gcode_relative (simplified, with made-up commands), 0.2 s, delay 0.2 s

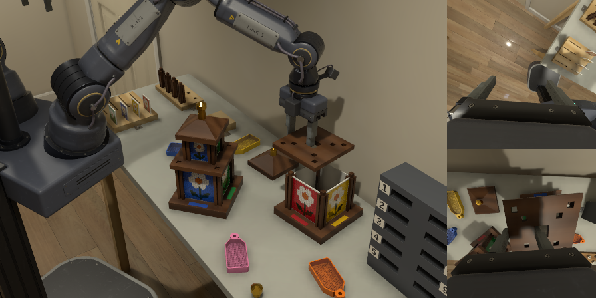R 340 -632 192, 0 1 -100, -27 -96 -1, 53. L 401 382 334, 0 0 -100, 0 -100 0, 110. Base. Camera -635 -1119 885, 67 49 -56, 57 -82 -4

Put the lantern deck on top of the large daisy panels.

T1 G91 G1 X-1.1 Y-1.9 Z-13.7 A0.0 B0.0 C0.0 S41.8
